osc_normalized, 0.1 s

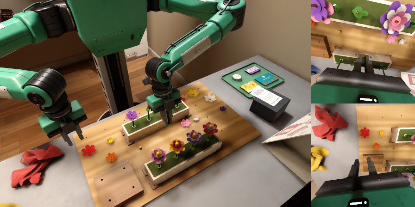R 549 -320 203, 0 0 -100, -15 99 0, 25. L 591 -8 135, 24 -1 -97, 1 100 0, 10. Base. Camera 1005 -261 709, -64 32 -70, 49 87 -5

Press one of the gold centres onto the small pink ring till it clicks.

[0.000, 0.000, 0.000, 0.000, 0.000, 0.000, 0.54, -0.116, 0.048, 0.083, 0.000, 0.000, 0.000, 0.99, 0.000, 0.000, 0.000]
